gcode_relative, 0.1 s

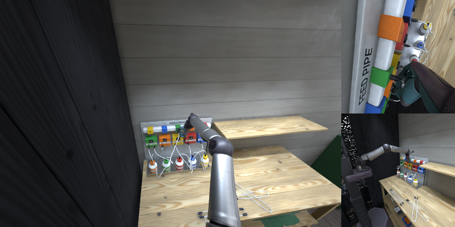R 813 -16 398, 47 77 -43, -1 -49 -87, 0, tips 19 43 103, 19 55 105, 6 45 62, -10 43 56, -22 42 51. Base. Camera 29 142 1008, 88 -11 -47, -13 -99 0

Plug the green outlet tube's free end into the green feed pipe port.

G91 G1 X-8.0 Y1.2 Z-2.0
M100 (thumb) -1.1 -1.9 3.9
M100 (index) -1.1 1.9 3.1
